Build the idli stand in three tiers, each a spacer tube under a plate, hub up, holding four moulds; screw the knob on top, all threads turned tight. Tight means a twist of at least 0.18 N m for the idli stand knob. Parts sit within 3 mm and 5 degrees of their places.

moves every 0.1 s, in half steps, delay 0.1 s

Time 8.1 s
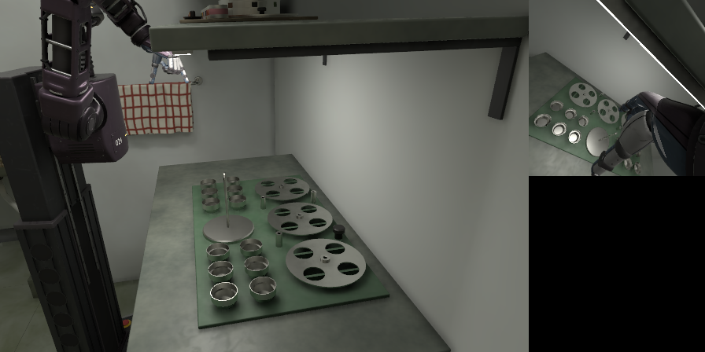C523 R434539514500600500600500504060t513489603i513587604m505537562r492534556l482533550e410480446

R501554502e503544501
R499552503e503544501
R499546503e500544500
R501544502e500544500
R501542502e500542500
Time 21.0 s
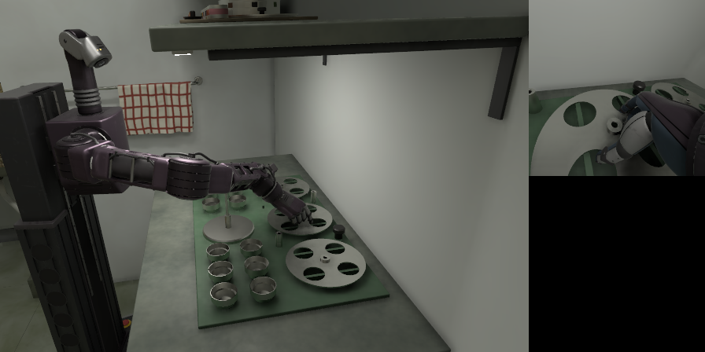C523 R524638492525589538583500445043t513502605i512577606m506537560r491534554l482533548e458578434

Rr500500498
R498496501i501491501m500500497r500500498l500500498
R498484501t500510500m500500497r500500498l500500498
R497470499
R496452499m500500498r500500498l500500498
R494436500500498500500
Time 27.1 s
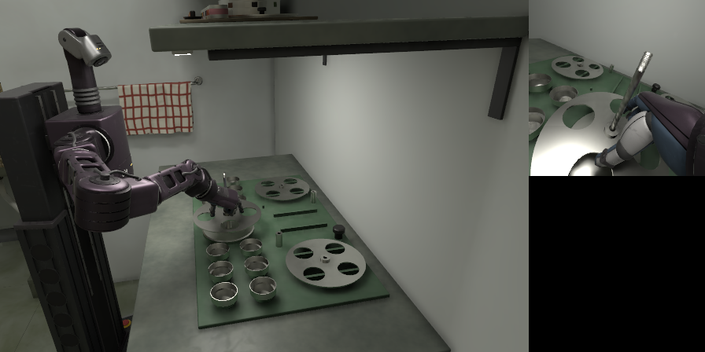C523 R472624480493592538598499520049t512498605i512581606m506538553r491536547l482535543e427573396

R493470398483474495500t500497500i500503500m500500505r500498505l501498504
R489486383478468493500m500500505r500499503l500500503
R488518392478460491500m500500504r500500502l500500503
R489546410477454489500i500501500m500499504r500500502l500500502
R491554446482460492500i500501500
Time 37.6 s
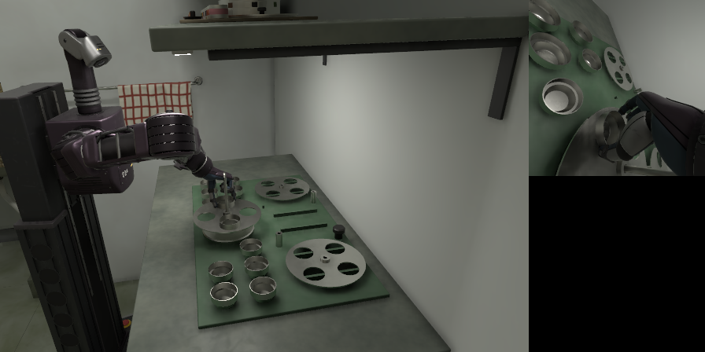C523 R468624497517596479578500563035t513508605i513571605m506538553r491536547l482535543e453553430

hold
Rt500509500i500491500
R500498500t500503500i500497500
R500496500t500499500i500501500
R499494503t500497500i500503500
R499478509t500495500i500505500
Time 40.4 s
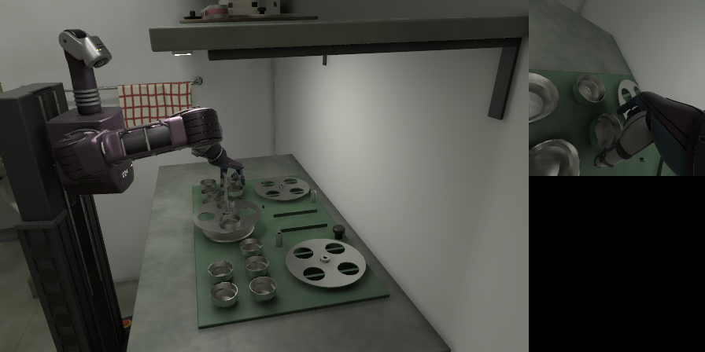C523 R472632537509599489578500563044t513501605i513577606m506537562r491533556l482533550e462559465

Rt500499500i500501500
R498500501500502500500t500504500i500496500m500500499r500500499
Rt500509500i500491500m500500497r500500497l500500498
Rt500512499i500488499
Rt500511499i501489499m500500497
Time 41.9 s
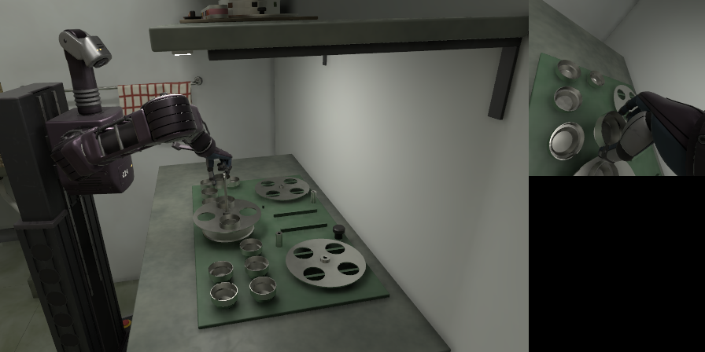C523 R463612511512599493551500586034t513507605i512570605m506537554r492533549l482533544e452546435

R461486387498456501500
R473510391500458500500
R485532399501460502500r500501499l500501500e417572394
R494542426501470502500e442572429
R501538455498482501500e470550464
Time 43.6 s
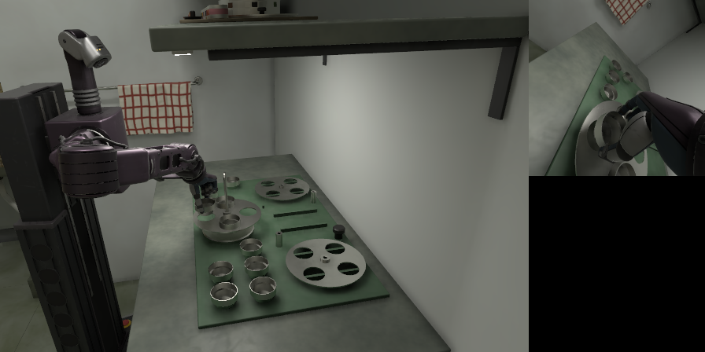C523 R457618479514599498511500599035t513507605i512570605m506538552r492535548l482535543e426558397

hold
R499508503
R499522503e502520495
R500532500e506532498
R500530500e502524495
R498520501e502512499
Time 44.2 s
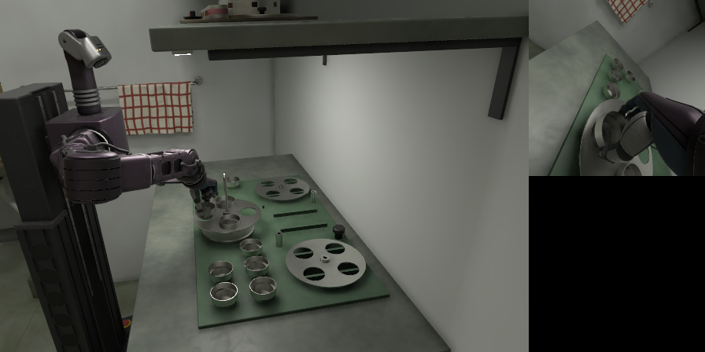C523 R457622479514599498511500599035t513507605i512570605m506538552r492535548l482535543e426561397

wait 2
R499500503
hold
Rt500506500i501494500
R501498502t501500500i500499500
R501496502t500498500i500502500
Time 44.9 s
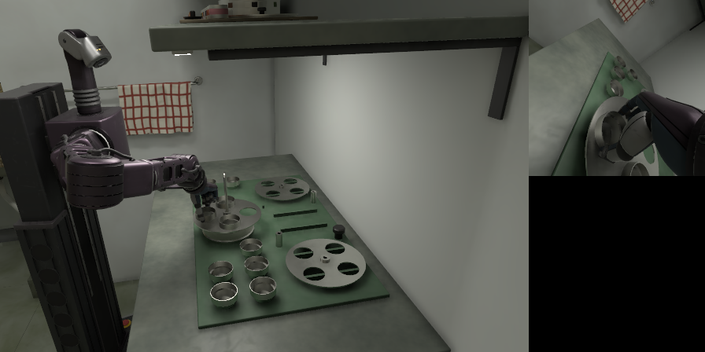C523 R457625479514599498511500599035t513507605i513571605m506538552r492535548l482535543e427563397

R499496503t500496500i500504500
R498488505t500490500i500511500m500499502r500500502l500500501
R498474507t500490500i500511500m500499505r500498503l500498504
R495462527501506504500t500494500i500507500r500499505l500499503
R487454558502516506500m500500505r500500503l501498504
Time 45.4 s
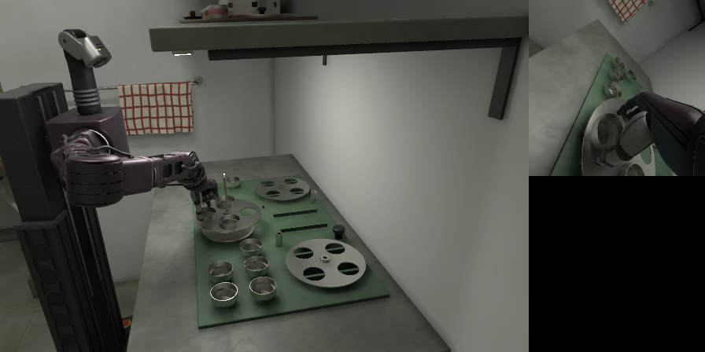C523 R457622479514599498511500599049t513497605i512581606m506537554r492534549l482535544e427562397

R486464590501524508500m500500505r500499502l501499503
R490488612502532512500m500500505r500500502
R495522615505536513500r500500503
R503554603507536512500l500500501
R508566576505530509500l500500501e566556582
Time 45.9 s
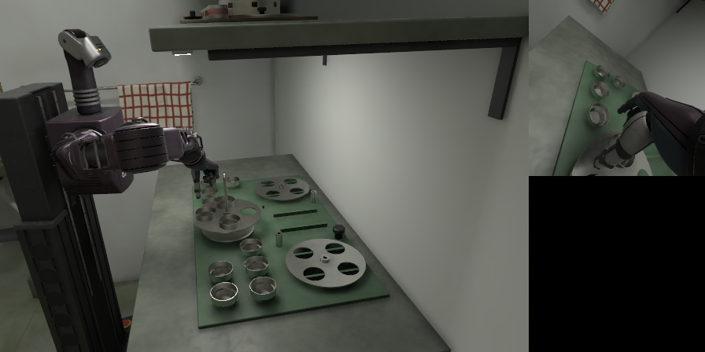C523 R454617502505600497533501594052t513496605i513583606m506537562r492533554l482533549e446554417

R505562543504520505500e539556548
R501542519503510503500e517542517
R499520504503504501500e504522501
hold
hold
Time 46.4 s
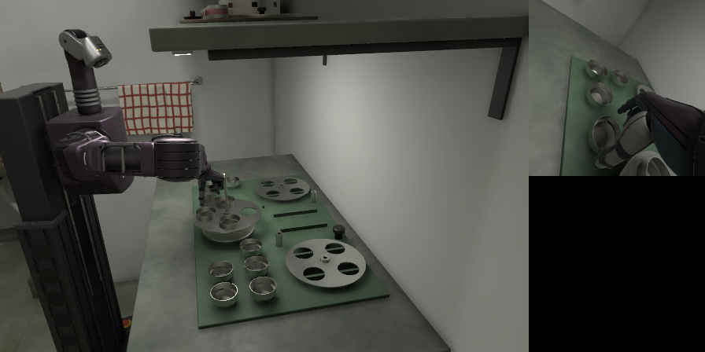C523 R455629513499600500548500588052t513496605i513583606m506537562r492534555l482533550e455565429

hold
R499518503499500498500t500511500i500489500
R499534503
R499528503497502499500t500510499i500491499
Rt500499500i500502500
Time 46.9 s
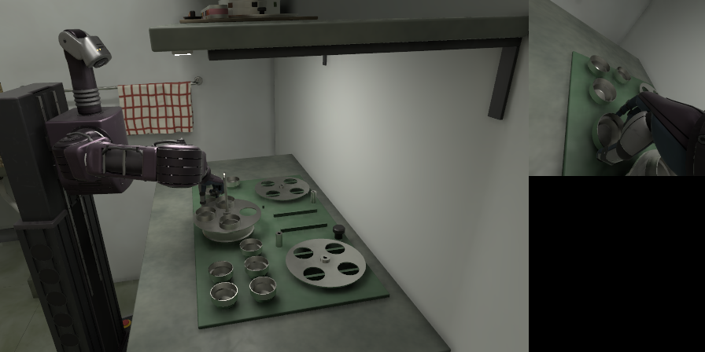C523 R455634513500600500548500588038t513505605i513573606m506537562r492534555l482533550e456569429

R499500503500500500500t500503500i501497500m500500499r500500499
Rt500509500i501492500m500500497r500500497l500500498
Rt501514499i501487499l501500498
Rt500513499i500488499m500500497
R499496503t500513499i500488499m500500497r500500498l501500498
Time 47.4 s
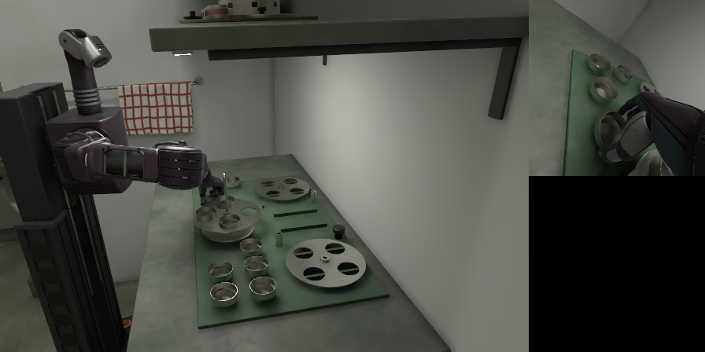C523 R455634513500600500548500588035t513507605i513571605m506537560r492534553l482533548e456570429

R501474504500498500500r500500498
R506448506500496500500m500500497r500500498l500500498
R524418506498490501500r500500498l500500498
R543398501498484501500
R563398481500478500500t501512499m500500498r500500498l500500498
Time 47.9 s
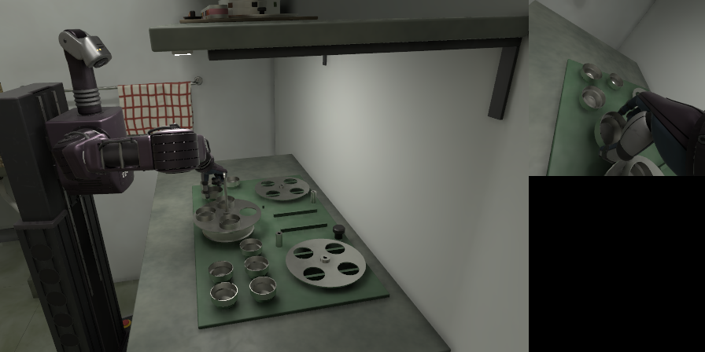C523 R459621514500600499543501590034t512508605i512571605m506537556r492533550l483533545e455561429

R576414457500476500500
R583444429500474500500
R580478411500472500500m500501498r499501499l500501499
R568520405500472500500
R553548412500474500500
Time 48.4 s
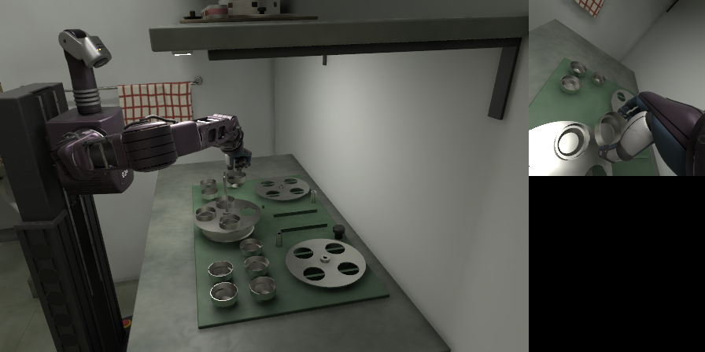C523 R480606497500600500522500597035t513508604i512571605m506537553r492534548l482533544e446554417

R532558437500482500500
R517550464499490498500r500501499l500501499
R503528486
R499510498497498499500
hold
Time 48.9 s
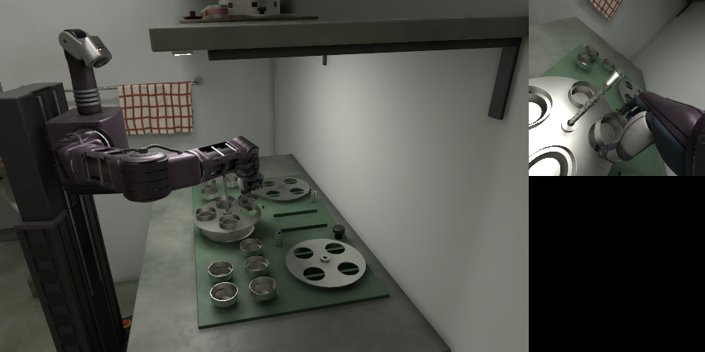C523 R486618485500600500511500599035t513507604i512571605m506538552r491535547l482535543e444567411

hold
R496514501e500500500
R494528502e499506498
R495530504e499508498
R497524503e503514501
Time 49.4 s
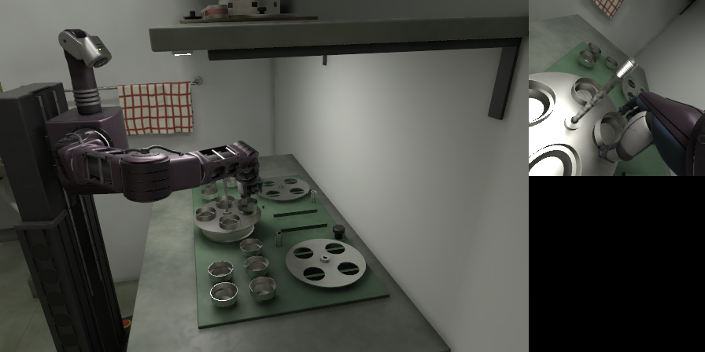C523 R486622485500600500511500599035t513508604i512571605m506538552r491535547l482535543e444567411

R497512503e499508498
hold
hold
hold
hold
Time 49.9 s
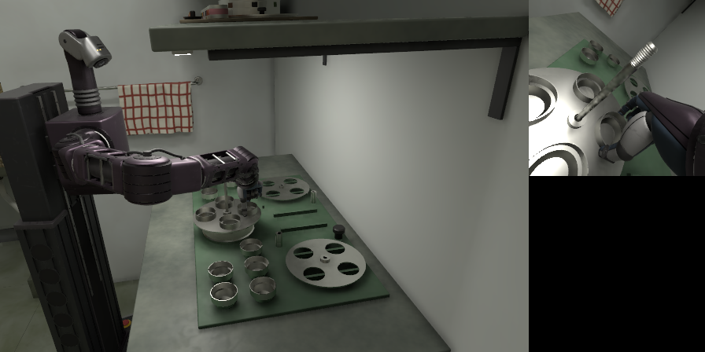C523 R486624485500600500511500599035t513508604i512571605m506538552r491535547l482535542e444569411

Rt500509500i501491500r500501500
R499498503t500503500i500497500
R499496503t500499500i500501500r500499500
R501492502t500497500i500503500r500499500
R504482505500502500500t500495500i500505500
R510468511501506502500t500493500i500507500m500499504r500500503l500499501
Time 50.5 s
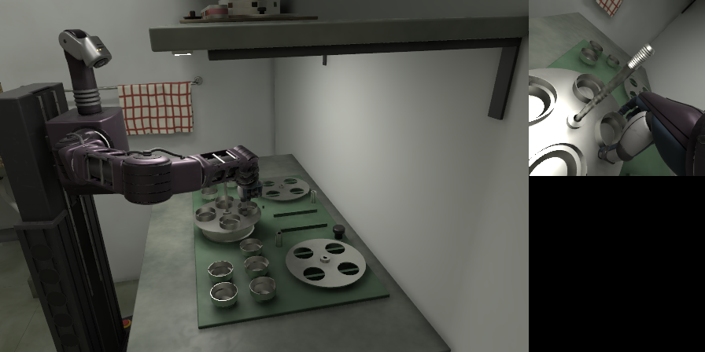C523 R486624485500600500511500599038t512506605i512573605m506538552r492535547l482535542e445568412

R536458529503522508500t500495500i500504500m500498506r500499503l500499504
R565456549502536512500t500498500m500499506r500499506
R587458564504550516500m500500505l501499505e546472575
R598464571508560516500m500500504e546470585
R598474571510564516500r500500502l501499503e540480587
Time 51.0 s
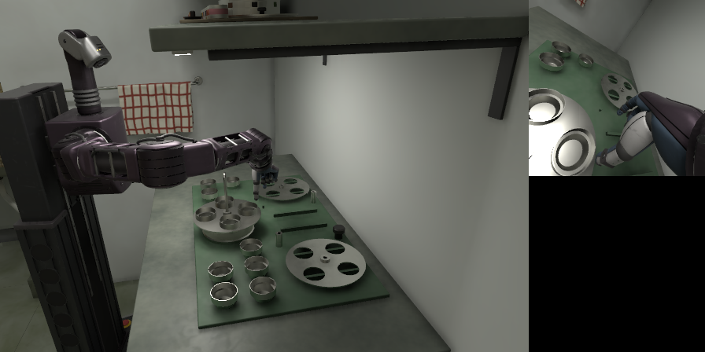C523 R498614494492600503535500594045t512500605i512579605m506536559r492533552l482533547e451563422

R592486566512566515500r500500502e536492587
R584500561514566514500e528498581
R577512555517564513500m499500501l500500501e521502575
R572526551519564510500
R566538546518566508500
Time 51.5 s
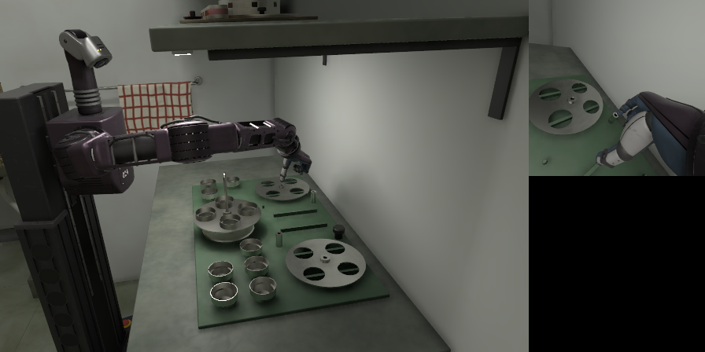C523 R522611511484596522581500559045t512500605i512579605m506536562r492533555l482532550e460561445

R557550541519566506500
R549556535518562502500e511534560
R536558527515546501500e506542545
R521552518510530498500e505540532
R509532507504516499500e502524516
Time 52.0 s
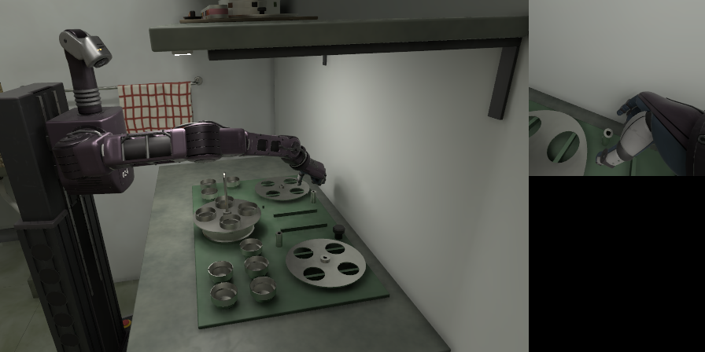C523 R537623522496590543600500509045t512500605i512579605m505536562r492533555l482533550e463568461

R501510504502506499500
hold
hold
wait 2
R496500499
hold
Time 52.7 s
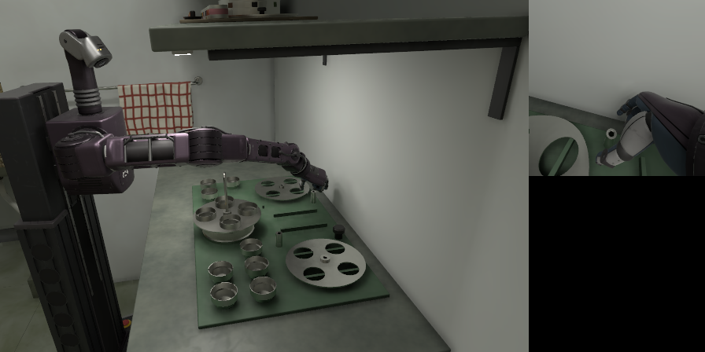C523 R539627523499589546600500502045t512500605i512579605m505536562r492533555l482533550e463571463

hold
hold
R500522500t500511500i500489500
R501540502
R501532502t500510500i500489500
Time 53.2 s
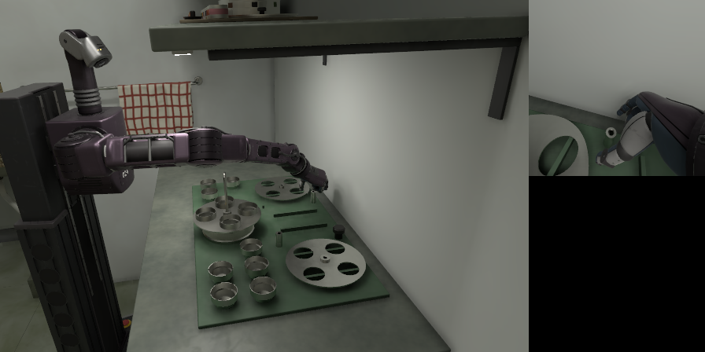C523 R538629523499589546600500502042t512502605i512577606m505536562r492533555l482533550e463572463

Rt500508500i500489500
R496500501t500508500i500488500
Rt500508500i500487500
Rt501510500i501488500
Rt500511500i500493500
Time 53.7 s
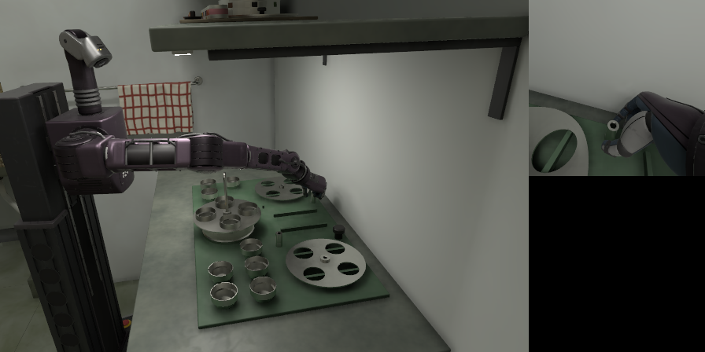C523 R539633523499589546600500502018t512517605i512558606m505536562r492533555l482533550e463575464

Rt500504499i500497499
Rt500505499i501492498m500501499r500500499l500500499
Rt501507497i502487496m501500497r500500498l500500498
Rt501511497i502486496r500500497l501500498
Ri502489496m500500497l501500498
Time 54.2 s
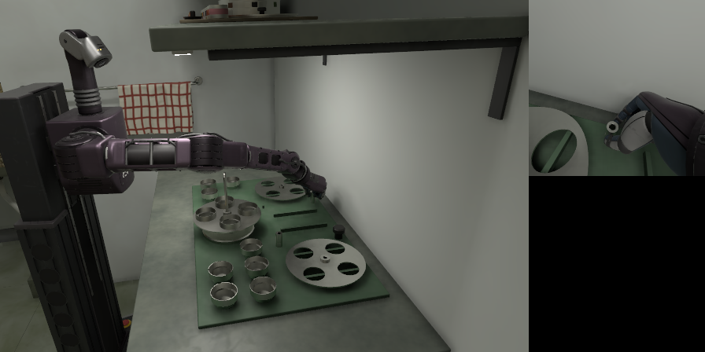C523 R539634523499589546600500502007t512523604i513549605m505537561r492534554l482533549e463575464

Rt502512497i502488496m500500497r500500498l501500498
Rr500500498l500500498
R497496503i502489496m500500497r500500498l500500498
hold
Rm500500497r500500498l500500498
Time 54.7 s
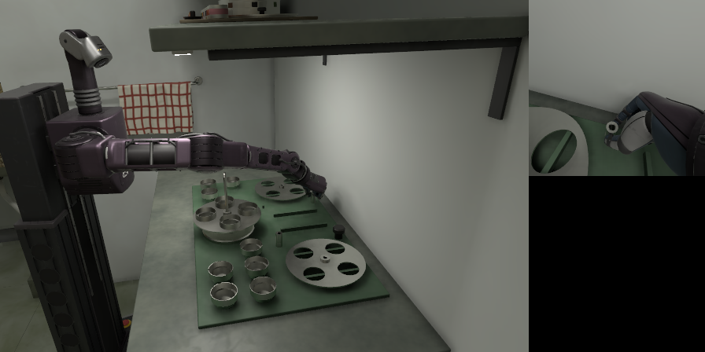C523 R539633523499589546600500502006t512524604i513549605m505537557r492533551l483533546e463575464

hold
hold
R498486501m500501498r500501498l500501499
R496470499
R484444491498500501500
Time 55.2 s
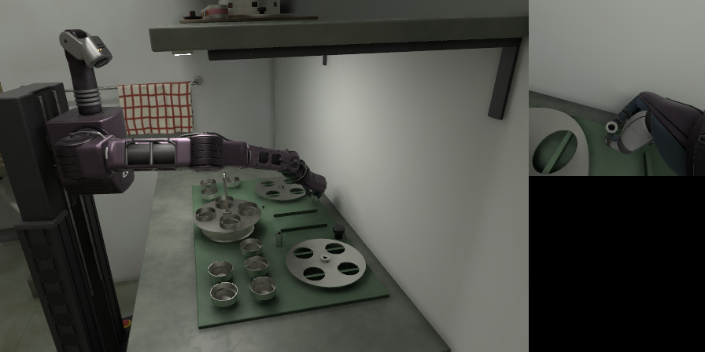C523 R539632523499589546600500502006t512524604i514548605m505537554r492533549l482533544e463575464

R470422483498498501500e494442449
R451408471500492500500e487426428
R432400461500488500500r499501499l500501499
R419402453500486500500
R414410450500486500500
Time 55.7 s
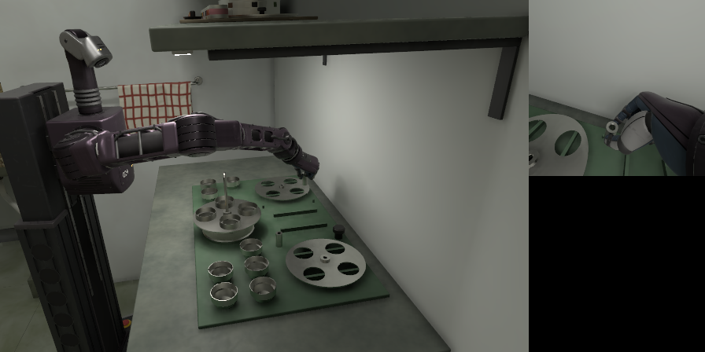C523 R529612517497589545600500507007t513524604i514548605m505538553r492534548l482534543e460557449

R411416447501484502500
R408422446499482503500e441456409
R403430444499482503500e436466411
R398436441499482503500e431480410
R395444438500480500500e427496410
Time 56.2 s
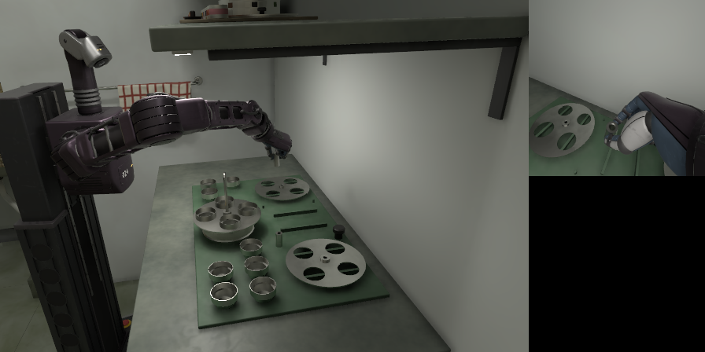C523 R506591502491589544598499520007t513524604i514548605m505538553r491535547l482535543e446544424

R392454437500478500500e424508413
R392470437499480503500t503512497r500501500l500501500e423520417
R397486440499482503500e423532424
R422506454499486503500e442534445
R450520474499490503500
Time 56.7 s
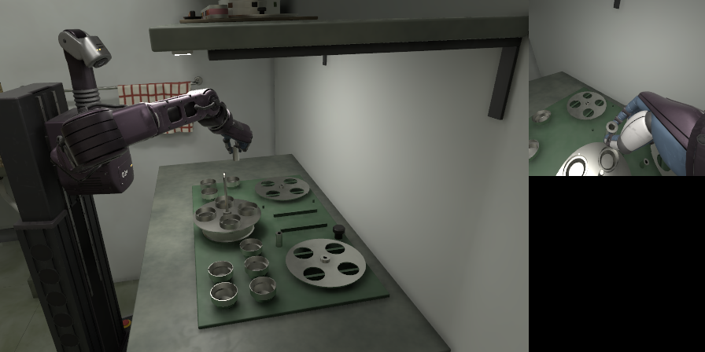C523 R478581485485589542593499536007t513524604i514548605m505538553r491536547l481535543e426546402

R475518490
hold
hold
hold
hold
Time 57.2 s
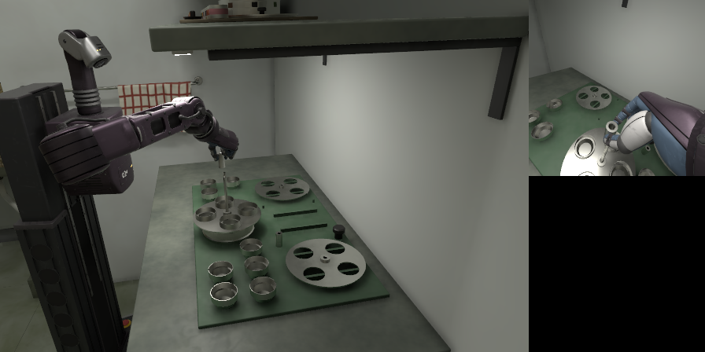C523 R471584481482589541592500540007t514524604i514548605m505538553r491536547l481536543e421550397

hold
R501500502
R503500501
R501500502
hold
R499500503
hold
R501504502502500499500
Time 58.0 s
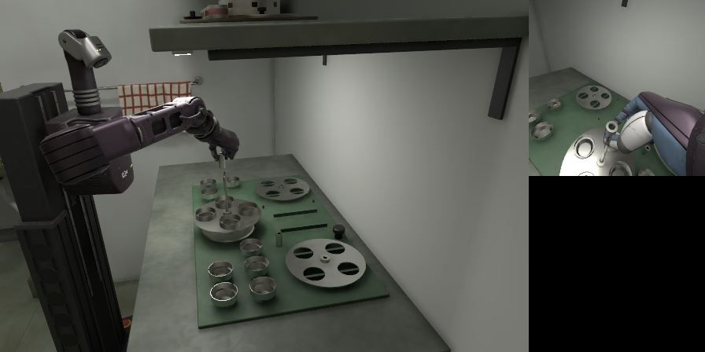C523 R472584481482589541592500540007t514524604i514548605m505538553r491536547l481536543e421550398

R503508501503500501500
R503510501
R503510501501500502500
R501510504501500502500
R501508504501500502500
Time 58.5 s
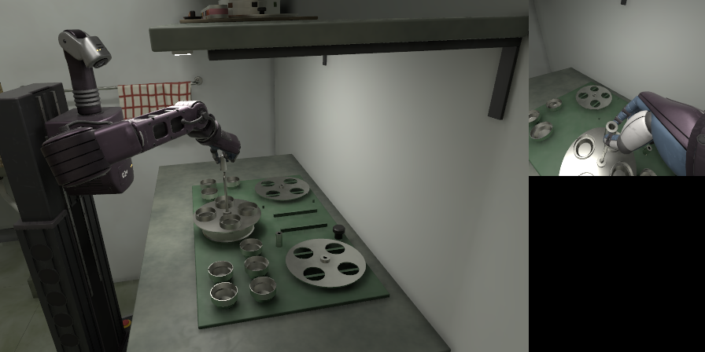C523 R472586481481589542592501540007t514524604i514548605m505538553r491536547l481536543e422552397

R501508502501500502500
R500510500
R499510503
R499510503
hold
